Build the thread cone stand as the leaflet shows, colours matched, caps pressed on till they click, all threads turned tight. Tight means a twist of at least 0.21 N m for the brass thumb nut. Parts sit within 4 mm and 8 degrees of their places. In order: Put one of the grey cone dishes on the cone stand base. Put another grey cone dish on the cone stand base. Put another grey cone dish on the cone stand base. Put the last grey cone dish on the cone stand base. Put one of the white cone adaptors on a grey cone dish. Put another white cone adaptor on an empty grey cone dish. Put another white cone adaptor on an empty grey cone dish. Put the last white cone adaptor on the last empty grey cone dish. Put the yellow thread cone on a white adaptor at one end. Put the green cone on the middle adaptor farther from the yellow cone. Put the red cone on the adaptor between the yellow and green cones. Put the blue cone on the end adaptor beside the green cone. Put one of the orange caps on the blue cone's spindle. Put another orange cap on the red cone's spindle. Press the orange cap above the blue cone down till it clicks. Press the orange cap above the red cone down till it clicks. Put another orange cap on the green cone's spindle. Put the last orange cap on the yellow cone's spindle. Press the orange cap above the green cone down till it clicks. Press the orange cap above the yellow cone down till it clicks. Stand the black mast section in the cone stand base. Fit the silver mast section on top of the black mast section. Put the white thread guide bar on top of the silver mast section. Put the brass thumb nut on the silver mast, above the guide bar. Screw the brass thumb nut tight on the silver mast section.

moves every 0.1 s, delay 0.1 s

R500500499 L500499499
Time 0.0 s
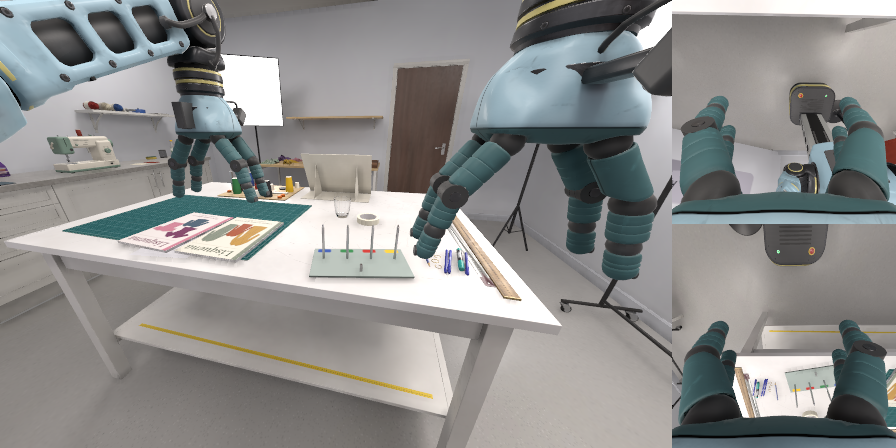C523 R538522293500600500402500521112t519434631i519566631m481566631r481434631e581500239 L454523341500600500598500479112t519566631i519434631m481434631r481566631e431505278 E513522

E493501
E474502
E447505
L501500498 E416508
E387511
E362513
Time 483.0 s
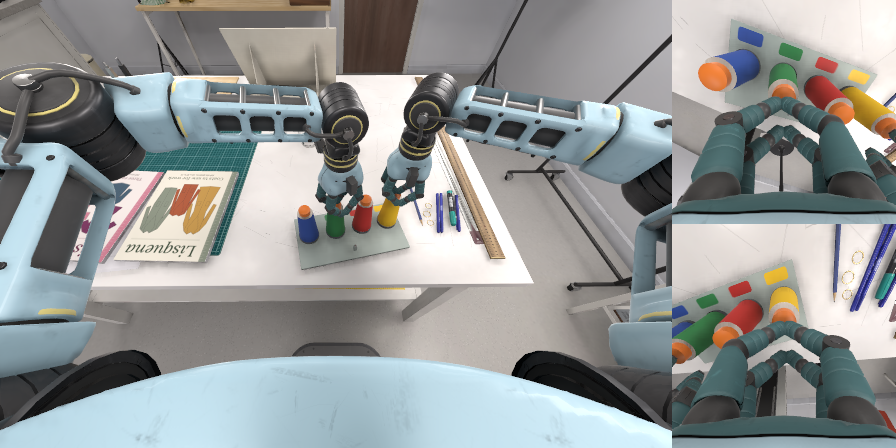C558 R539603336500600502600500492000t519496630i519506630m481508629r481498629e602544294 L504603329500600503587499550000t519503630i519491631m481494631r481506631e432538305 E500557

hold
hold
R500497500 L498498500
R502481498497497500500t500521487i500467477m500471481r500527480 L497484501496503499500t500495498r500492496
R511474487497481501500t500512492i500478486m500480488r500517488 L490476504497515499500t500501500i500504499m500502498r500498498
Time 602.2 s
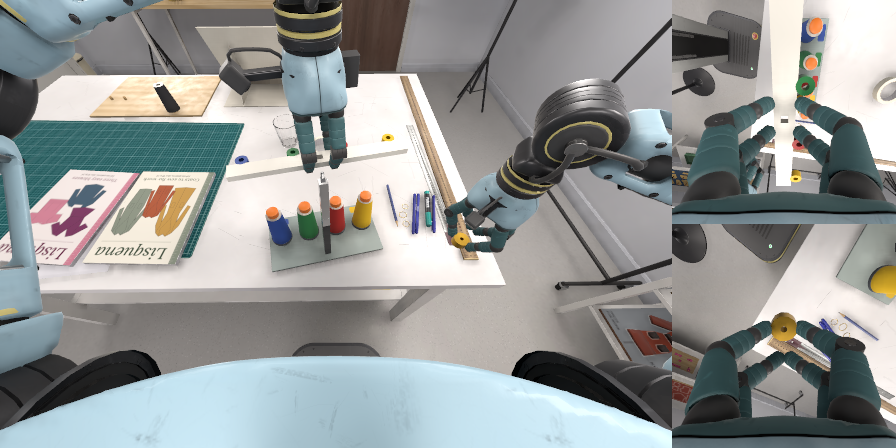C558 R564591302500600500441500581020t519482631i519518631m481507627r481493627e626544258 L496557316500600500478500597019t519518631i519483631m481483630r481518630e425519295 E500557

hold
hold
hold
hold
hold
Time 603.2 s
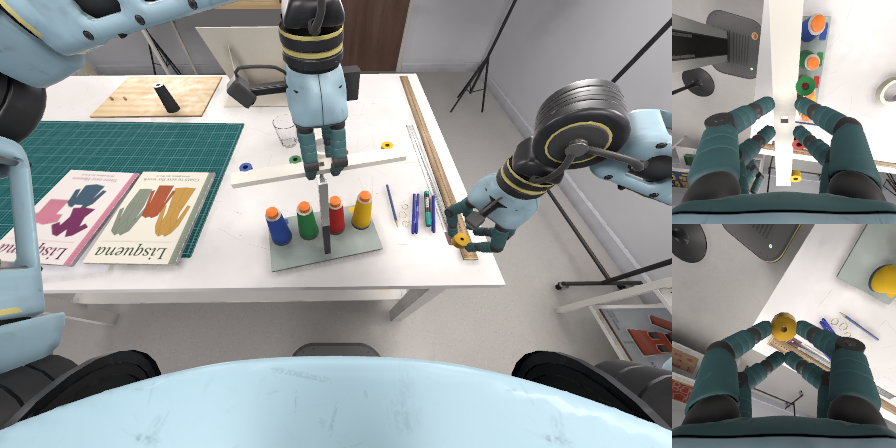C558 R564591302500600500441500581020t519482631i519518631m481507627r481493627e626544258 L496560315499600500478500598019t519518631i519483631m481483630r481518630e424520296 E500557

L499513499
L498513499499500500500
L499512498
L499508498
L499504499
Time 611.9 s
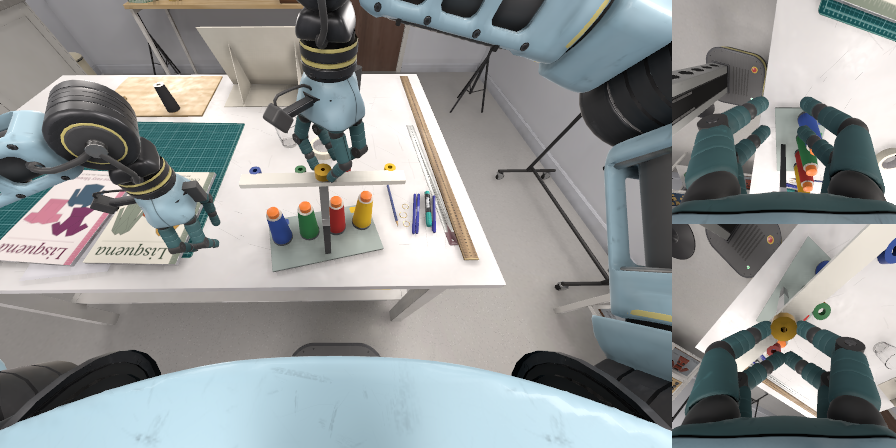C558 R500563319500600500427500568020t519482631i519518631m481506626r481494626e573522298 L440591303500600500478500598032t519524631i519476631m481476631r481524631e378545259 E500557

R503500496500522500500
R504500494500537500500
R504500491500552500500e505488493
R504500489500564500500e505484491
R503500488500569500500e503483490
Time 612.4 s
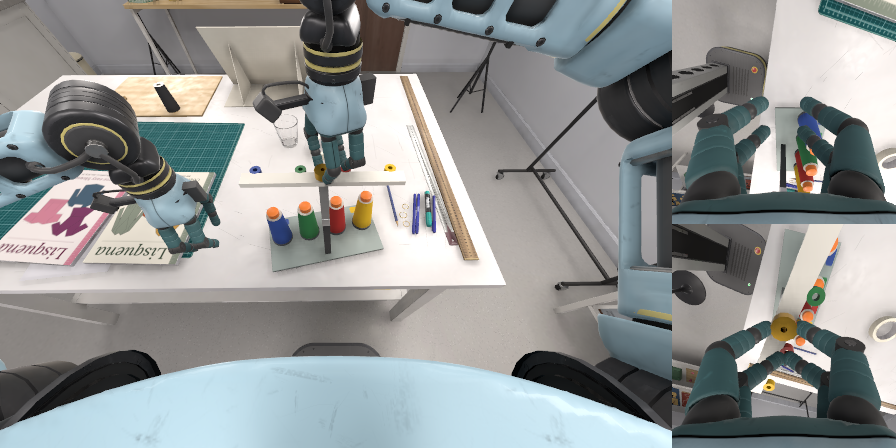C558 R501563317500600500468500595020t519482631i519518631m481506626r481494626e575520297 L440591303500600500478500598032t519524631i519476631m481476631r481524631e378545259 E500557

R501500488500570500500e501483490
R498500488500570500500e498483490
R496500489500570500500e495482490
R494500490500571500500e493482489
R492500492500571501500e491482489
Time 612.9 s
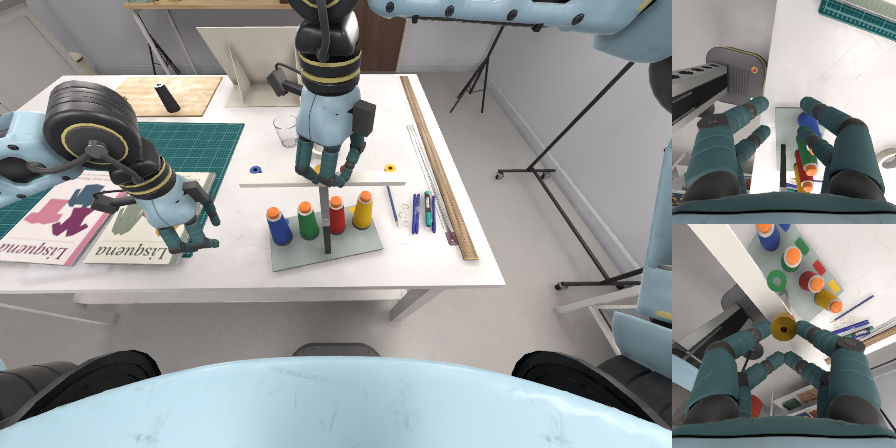C558 R500564312500600500572500570020t519482631i519518631m481506626r481494626e574511292 L440591303500600500478500598032t519524631i519476631m481476631r481524631e378545259 E500557

R491500494500571501500e488483488
R491500496499570501500e486483488
R491500499499570500500e484483488
R490500501500570500500e483483488
R491500503500571500500e482484487
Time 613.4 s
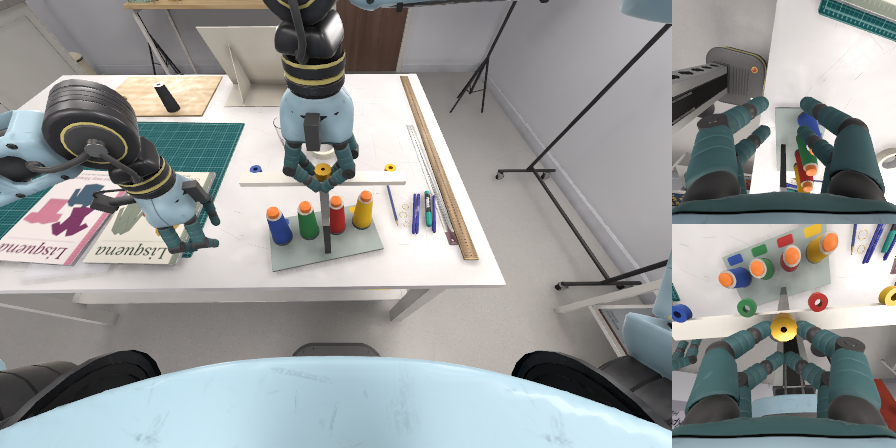C558 R496563311500600499599500484020t519482631i519518631m481506626r481494626e570505288 L440591303500600500478500598032t519524631i519476631m481476631r481524631e379545259 E500557

R492500505500571500500e482485487
R494500506500571500500e482487486
R495500508500570500500e482488487
R497500509500570500500e482489486
R499500510500570500500e483489486
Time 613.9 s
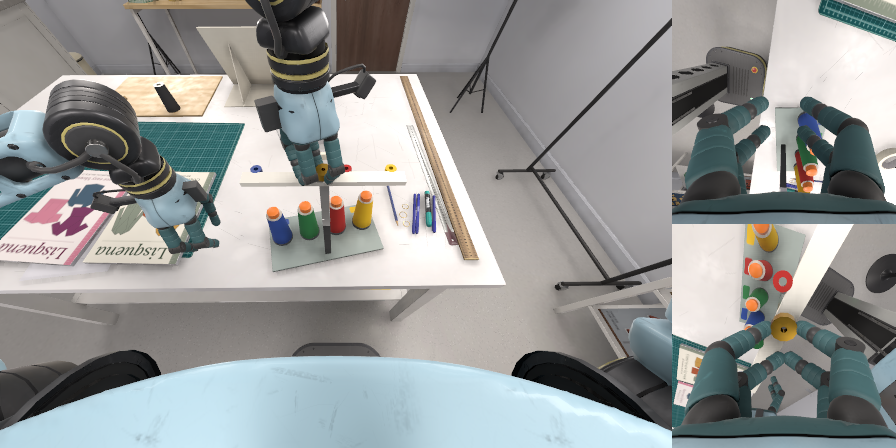C558 R493563314500600499537499407020t519482631i519518631m481506626r481494626e562498282 L440591303500600500478500598032t519524631i519476631m481476631r481524631e379545259 E500557

R502500510500570500500e484489485
R504500510501570500500e488493489
R506500509501570500500e494496494
R508500508500571500500e500500500
R510500506500571500500e504501502
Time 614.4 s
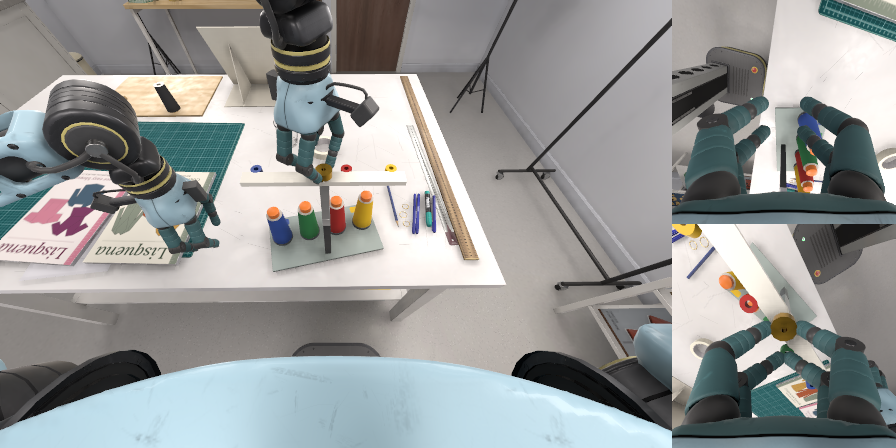C558 R494563319500600500440500420020t519482631i519518631m481506626r481494626e557494277 L441591303500600500478500598032t519524631i519476631m481476631r481524631e379545259 E500557

R511500504500571500500e507501502
R512500502500566500500e504498497
R509500501500547500500e501497496
R505500500500525500500e499498497
R502500499
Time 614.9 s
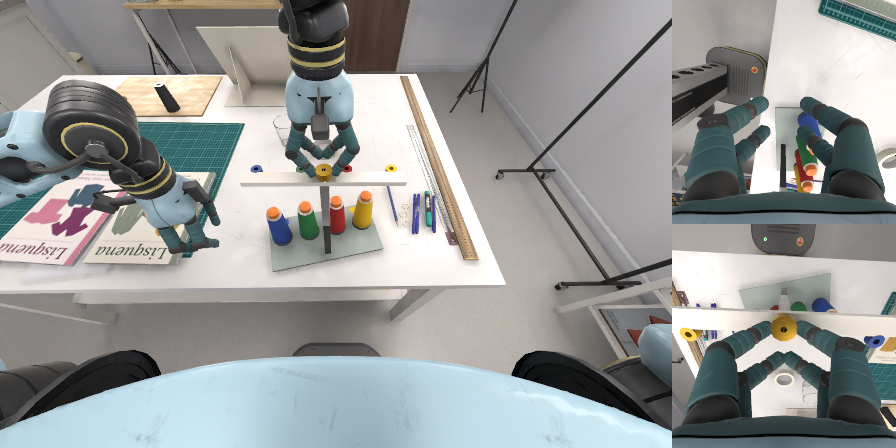C558 R497563320500600499400500497020t519482631i519518631m481506626r481494626e558494276 L440591303500600500478500598032t519524631i519476631m481476631r481524631e379545259 E500557

hold
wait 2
R501500499501500500500t500506498i500490497m500497499r500502499
Rt500499500i500499500m500501500r500501500
Rt500498500i500502500m500502500r500498500
R501500498501499500500t500496500i500504500m500504500r500496500
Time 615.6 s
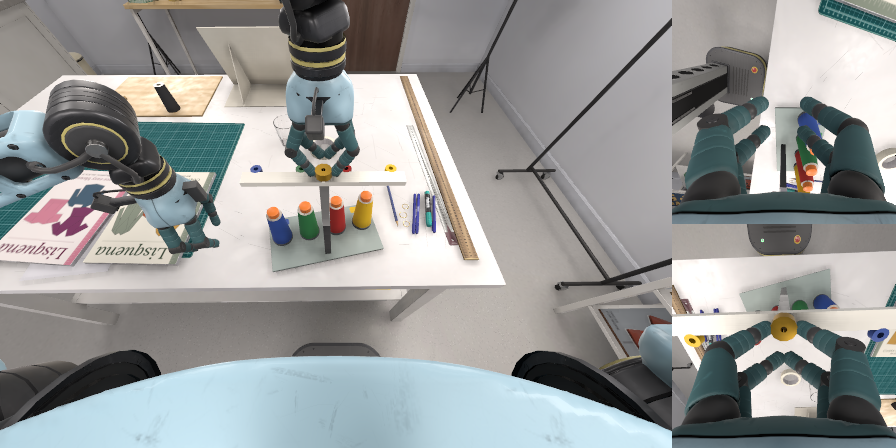C558 R497563321500600500400500501022t519481631i519519631m481507627r481493627e558493275 L440591303500600500478500598032t519524631i519476631m481476631r481524631e379545259 E500557

R500499498501492500500t500492500i500509500m500512502r500487502
R498498498501481500500t500492500i500509500m500515503r500485503
R495498497500463500500t500496500i500505500m500514503r500486503
R493499496500447500500m500510502r500490502
R492499495500436500500m500506502r500493502
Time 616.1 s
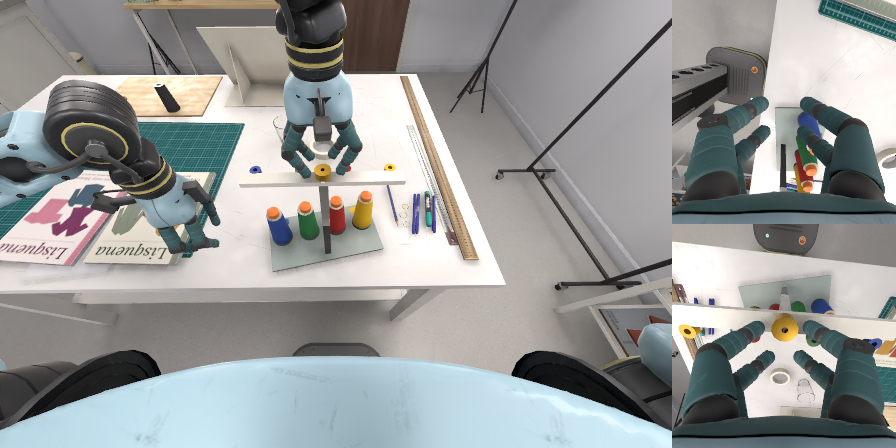C558 R496563320500600501402500482039t519472631i519528631m481521629r481480629e559494277 L440591303500600500478500598032t519524631i519476631m481476631r481524631e379545259 E500557

R493500493500431500500m500504501
R494500491500430499500
R496500489500429499500
R498499488500429500500e507513513
R500499488500429500500
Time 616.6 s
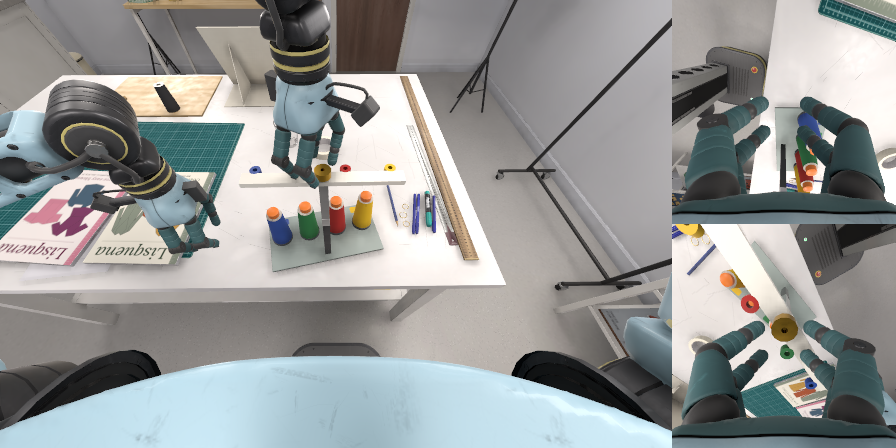C558 R493563317500600500460501408039t519473631i519528631m481527631r481473631e562500284 L440591303500600500478500598032t519524631i519476631m481476631r481524631e379545259 E500557

R502499488500430500500
R504500489500430500500
R507500490500430500500
R508500491500430500500e512514511
R510500492500429500500
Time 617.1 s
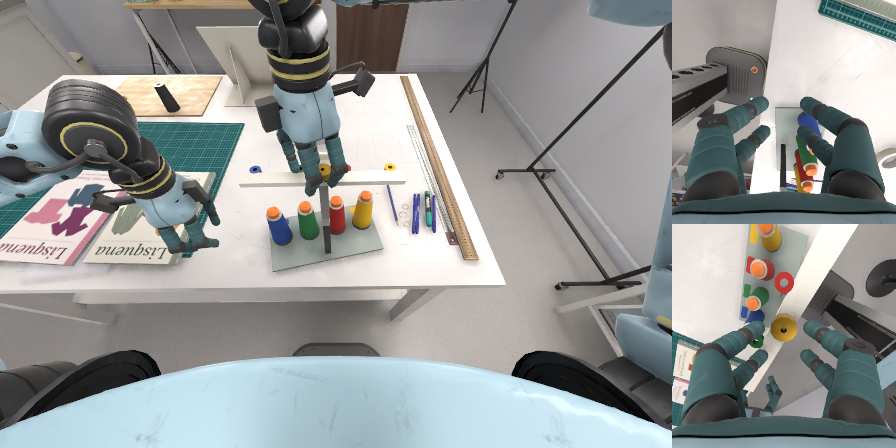C558 R493563313500600500558500419039t519473631i519528631m481527631r481473631e567506289 L440591303500600500478500598032t519524631i519476631m481476631r481524631e379545259 E500557

R511500494501429499500
R512500496501429499500
R512500499500430499500
R512500501500430499500e510517509
R511500503500430500500e509516508
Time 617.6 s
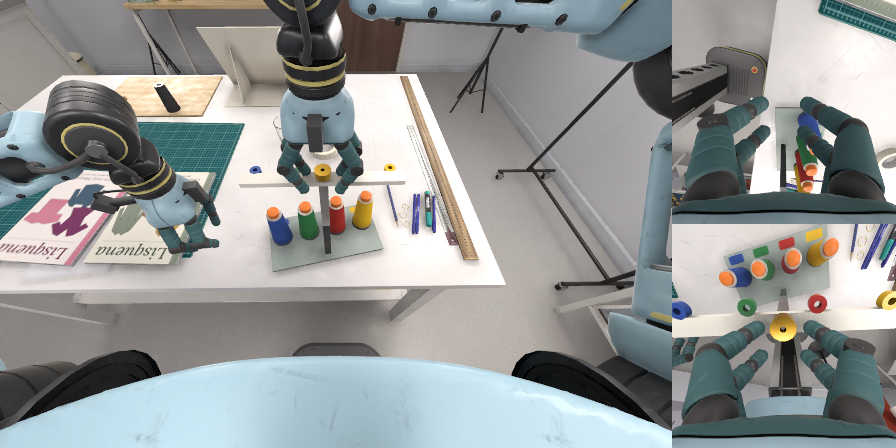C558 R498563311500600501600500509039t519473631i519528631m481527631r481473631e572513294 L440591303500600500478500598032t519524631i519476631m481476631r481524631e378545259 E500557

R510499505500429500500e507516508
R508499506500429500500e504517508
R507499508500429499500e502517508
R505500509500430499500e500517508
R503500510500430499500e497515508
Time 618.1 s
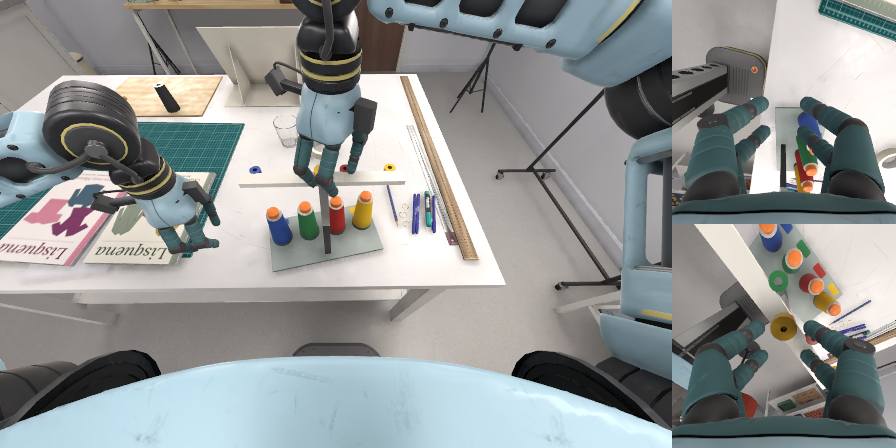C558 R501563314500600500543500590039t519473631i519528631m481527631r481473631e575520297 L440591303500600500478500598032t519524631i519476631m481476631r481524631e378545259 E500557

R500500509500429500500e495514507
R498500509500429500500
R497500508501433500500
R497500505501452500500
R499500502
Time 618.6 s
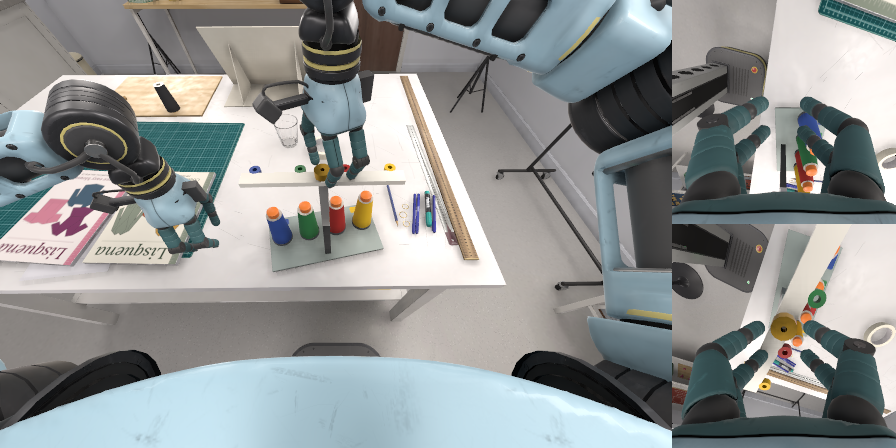C558 R501563319500600500439499579039t519473631i519528631m481527631r481473631e573527300 L440591303500600500478500598032t519524631i519476631m481476631r481524631e378545259 E500557

hold
hold
hold
hold
Rt500511500i500488500m500489500r500512500
hold
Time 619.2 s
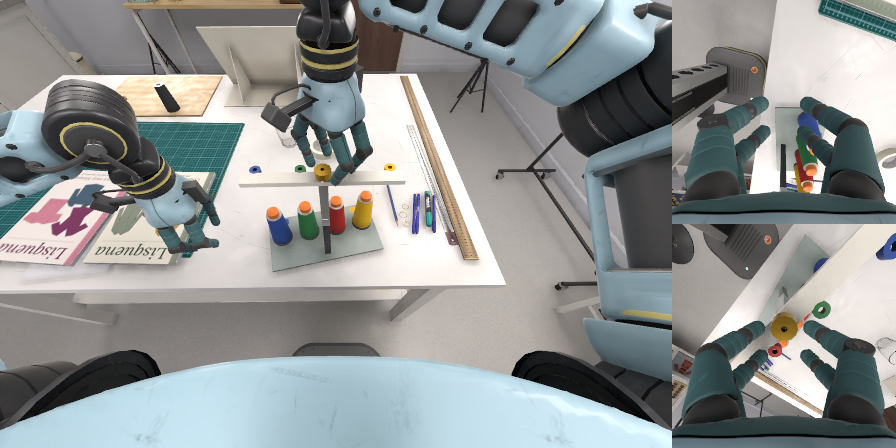C558 R500563319499600501428499570039t519473631i519528631m481527631r481473631e573527301 L440591303500600500478500598032t519524631i519476631m481476631r481524631e378545259 E500557

R500499499t500511500i500488500m500488500r500512500
Rt500501500i500498499m500498499r500503499
Rt500505498i500491496m500494497r500507497
Rt500509496i500483493m500488495r500513494
Rt500511495i500481492m500486494r500514493
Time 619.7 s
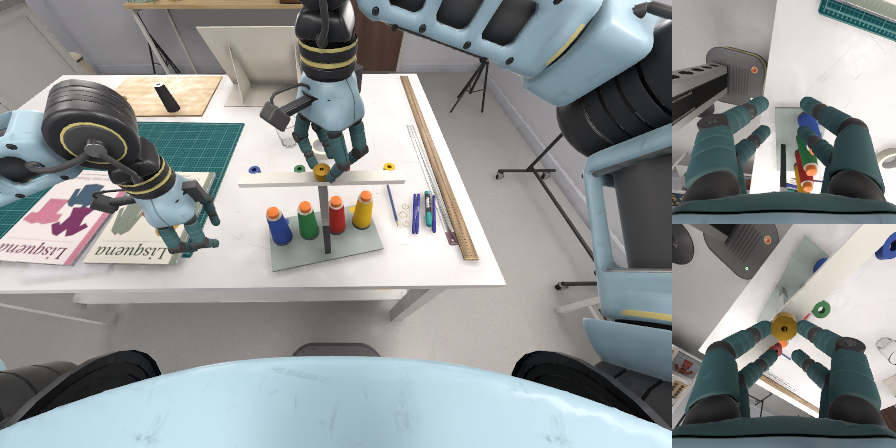C558 R500563319499600501428499570023t519481631i519520631m481516630r481485630e572527301 L440591303500600500478500598032t519524631i519476631m481476631r481524631e378545259 E500557

Rt500514495i500480492m500487495r500513494
R502499498500504500500r500507497
R503499497499510499500
R504499495499525499500i500480492
R505499493500544500500
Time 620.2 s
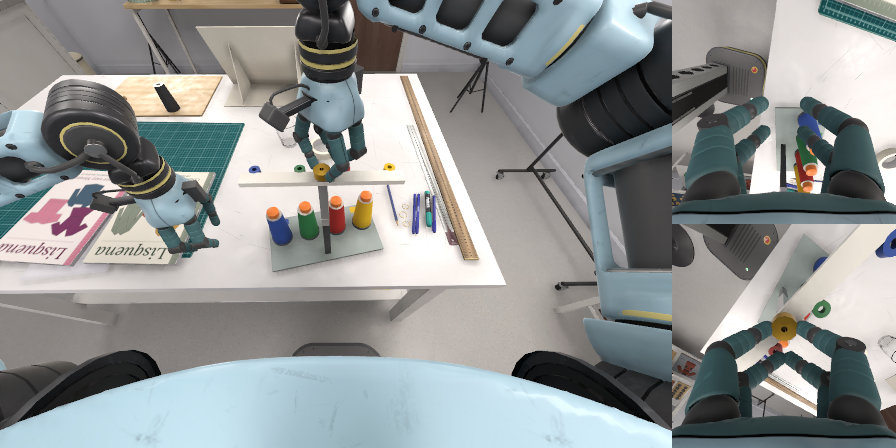C558 R500563319500600500433500575020t518482630i519519631m481506627r481494627e572527300 L440591303500600500478500598032t519524631i519476631m481476631r481524631e378545259 E500557

R505499490500559500500e507488494
R504499489500567500500
R502499488500570500500
R500499488500571500500
R498499488500571501500
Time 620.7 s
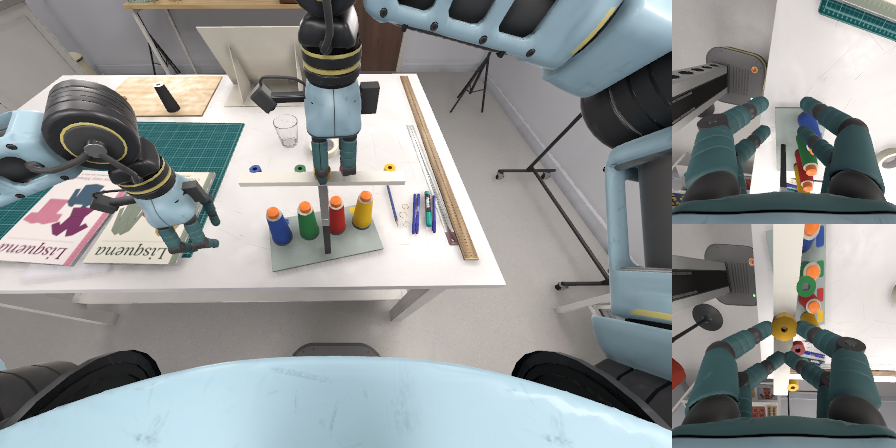C558 R501563316501600500504500600020t518482630i519519631m481506627r481494627e574523298 L440591303500600500478500598032t519524631i519476631m481476631r481524631e378545259 E500557

R496499490501570501500e498483492
R494499491501570500500e495481491
R492499492500570500500e492481491
R491499494500571500500e491483491
R491499497501571501500e490483491
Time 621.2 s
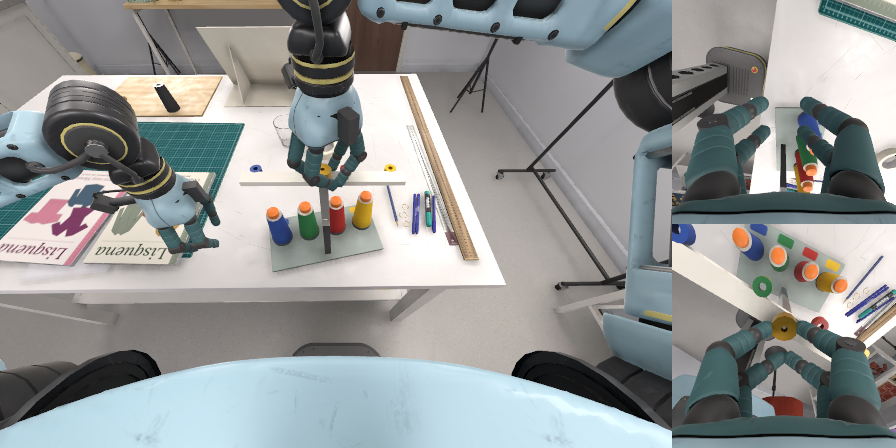C558 R499563312501600500592499539020t518482630i519519631m481506627r481494627e572514294 L440591303500600500478500598032t519524631i519476631m481476631r481524631e378545259 E500557

R491499499501571500500e489483491
R491499501501571500500e487484491
R492499503500570500500e487485490
R492499505501570501500e486485489
R494499507501570501500e487485489
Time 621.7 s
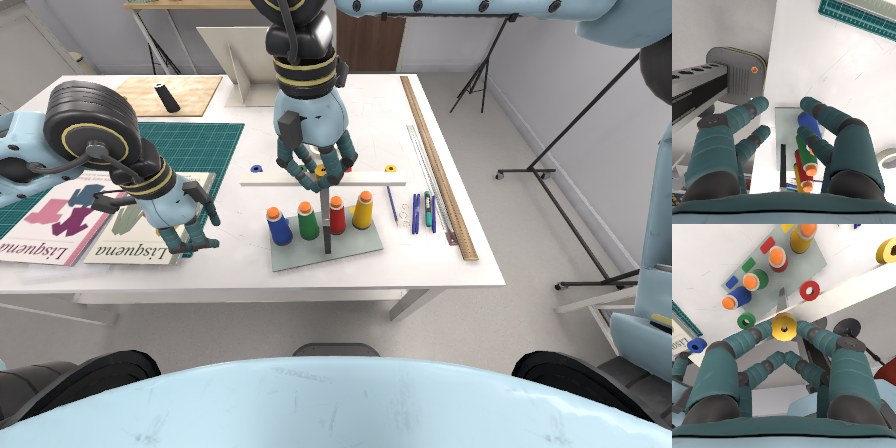C558 R495564312501600500586499449020t518482630i519519631m481506627r481494627e568509291 L440591303500600500478500598032t519524631i519476631m481476631r481524631e379545259 E500557

R496499508501571500500
R498499509501571500500
R500499510501570500500
R502499510501570500500
R505499509501570500500e490487486
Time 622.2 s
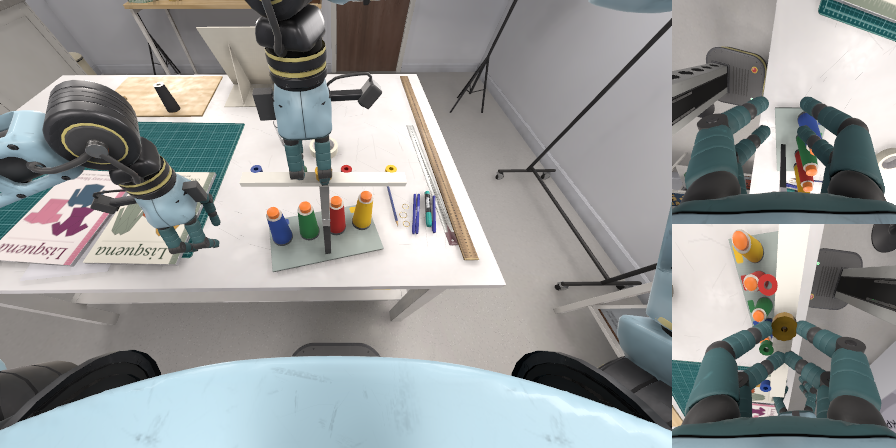C558 R493564316501600500491500400020t518482630i519519631m481506627r481494627e562502286 L440591303500600500478500598032t519524631i519476631m481476631r481524631e379545259 E500557

R507499508501571500500e491486485
R508499507501571500500e491486484
R510499505501570500500e492486484
R511499504501570500500e492486482
R510499502500558500500e493489485
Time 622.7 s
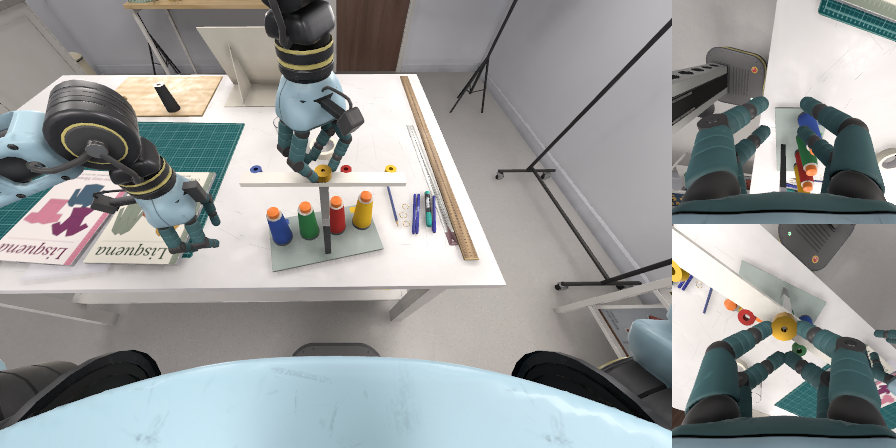C558 R495564320501600500415500448020t518482630i519519631m481506627r481494627e560497280 L440591303500600500478500598032t519524631i519476631m481476631r481524631e379545259 E500557

R507499501500536500500
R504499499500516500500
hold
hold
hold
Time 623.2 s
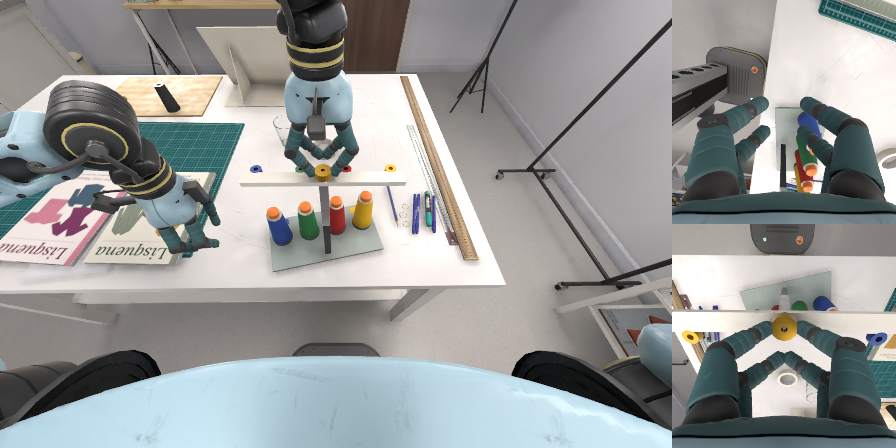C558 R497564320501600500400501497020t518482630i519519631m481506627r481494627e558494276 L440591303500600500478500598032t519524631i519476631m481476631r481524631e379545259 E500557

hold
R501499499
Rt500507498i500490497m500497499r500504499
Rt500501500i500501500m500500501r500499500
R501499499500500501500t500498500i500502500m500502500r500498500
Rt500496500i500504500m500504500r500496500
R500499498500496501500t500490500i500508500m500513501r500486502
R499499498501488500500t500491500i500508500m500515503r500484503
R497499497501472500500t500495500i500504500m500514503r500485503
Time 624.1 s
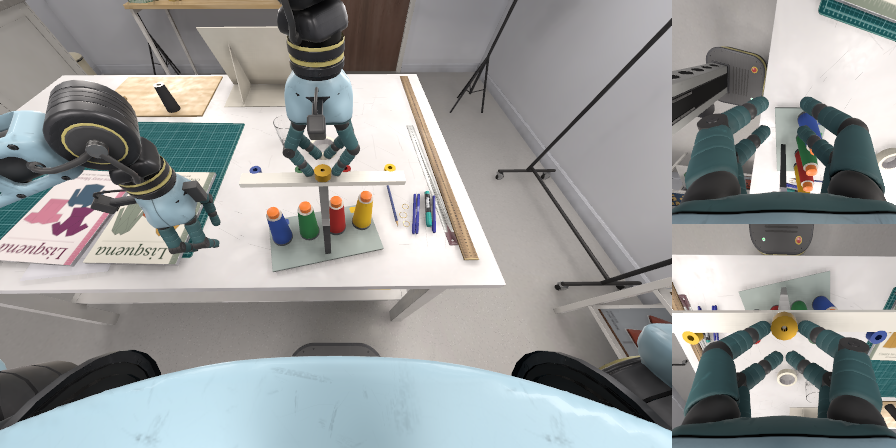C558 R497563320500600500400500496030t518477631i519524631m481511628r481489628e558494276 L440591303500600500478500598032t519524631i519476631m481476631r481524631e379545259 E500557

R494499497500454500500m500510502r500490502
R493499495500440500500
R493499493500433500500r500497501
R494499491500431500500
R495499490500430500500m500501500r500499500
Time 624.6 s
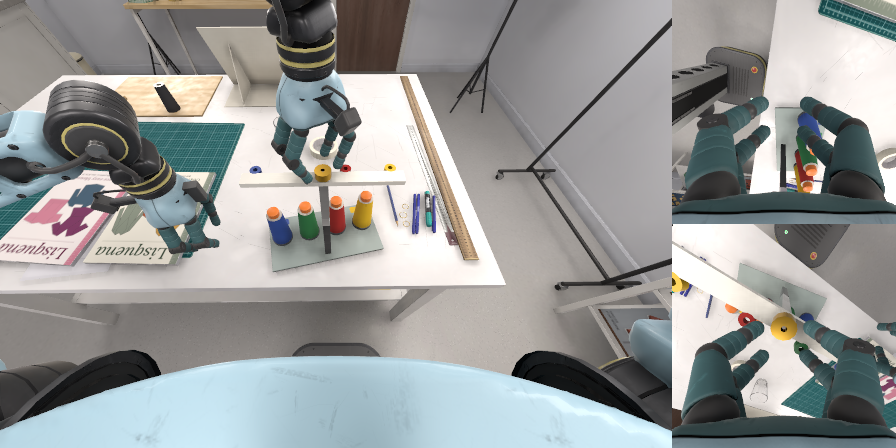C558 R494563319500600500423500437040t518472631i519528631m481526631r481474631e561498281 L440591303500600500478500598032t519524631i519476631m481476631r481524631e379545259 E500557

R497500489500430500500r500499500e506513513
R499500488500430500500
R502500488500430500500
R504499488500430500500
R506500489500430500500
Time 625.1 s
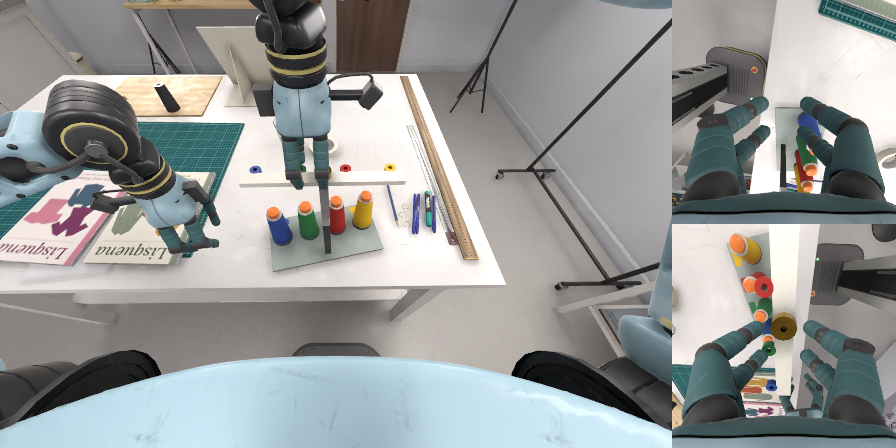C558 R493563315500600500514500401040t518472631i519528631m481527631r481473631e564503287 L440591303500600500478500598032t519524631i519476631m481476631r481524631e379545259 E500557

R507500491500430500500e512514511
R509500492500430500500e512514510
R511499494500430500500e513515510
R511499495500429500500e513517510
R512500498500429500500e512518510
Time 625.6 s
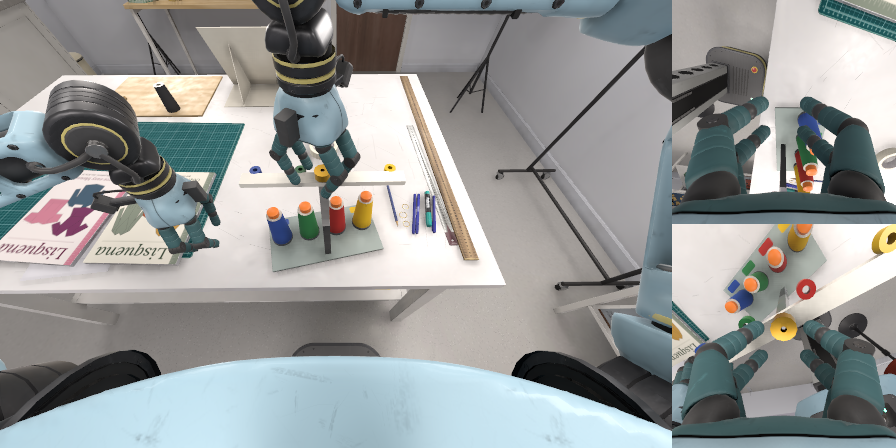C558 R495563312500600500592500461040t518472631i519528631m481527631r481473631e569510292 L440591303500600500478500598032t519524631i519476631m481476631r481524631e379545259 E500557

R512500500500430500500e511518509
R511500502500430500500e509518509
R510500504500430500500e507518509
R509500506500430500500e505517509
R508500508501430500500
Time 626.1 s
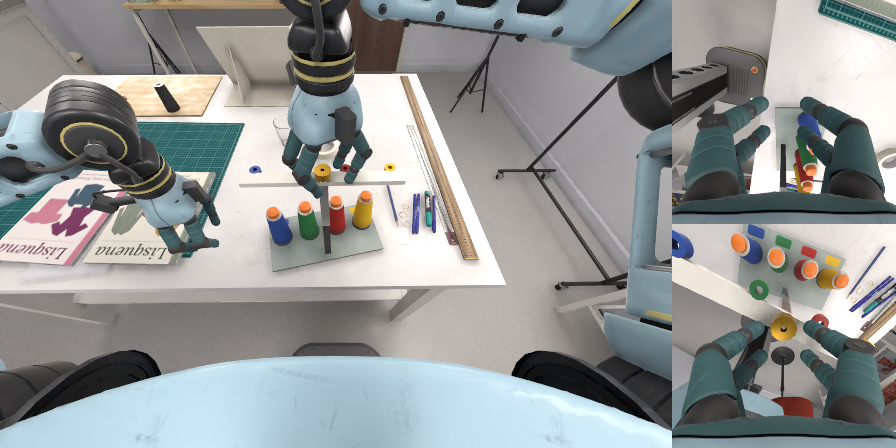C558 R500563312500600500581500559040t518472631i519528631m481527631r481473631e574517295 L440591303500600500478500598032t519524631i519476631m481476631r481524631e378545259 E500557

R506499509501430500500
R504499509500429500500
R501499509500429499500
R499500509500429499500e493513506
R497500509501430500500e493510505
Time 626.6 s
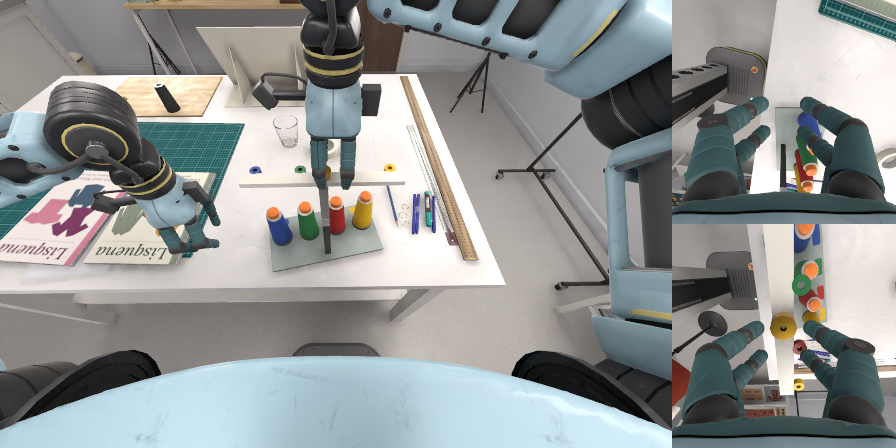C558 R501563316500600500491500600040t518472631i519528631m481527631r481473631e574524299 L440591303500600500478500598032t519524631i519476631m481476631r481524631e378545259 E500557

R496500506500442500500
R498500503500464500500
hold
hold
hold
